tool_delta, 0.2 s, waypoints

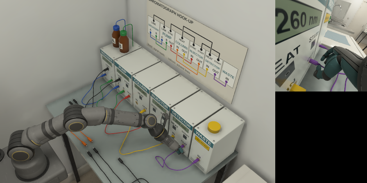R 174 1101 784, 40 88 27, 55 0 -83, 10, tips 14 23 90, 15 55 91, 6 37 62. Base. Camera 1163, -1 68 73, 100 1 0

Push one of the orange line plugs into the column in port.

R472492479501499510500t500500501i500501501m499500500 B500500500
